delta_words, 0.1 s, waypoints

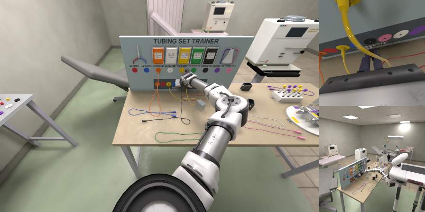R 168 537 756, 0 74 68, 100 1 0, 11. Base. Head 0 45. Camera 624, 0 71 71, 100 0 0

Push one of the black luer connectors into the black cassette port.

R right 1 away 1 tipaway 0 close 11 B500500500 E501500
